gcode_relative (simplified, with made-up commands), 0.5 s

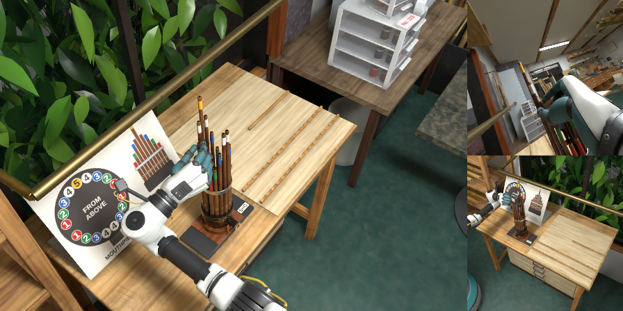R 472 -619 356, 14 -99 -7, -79 -16 59, 3, tips 16 33 124, 16 59 125, 7 44 72, -10 40 64, -21 39 57. Base. Camera 139 -11 1136, 24 -60 -76, -93 -37 0

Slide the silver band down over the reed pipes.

G91 G1 X0.2 Y-0.6 Z-1.4 A0.0 B0.0 C0.0 S0.4
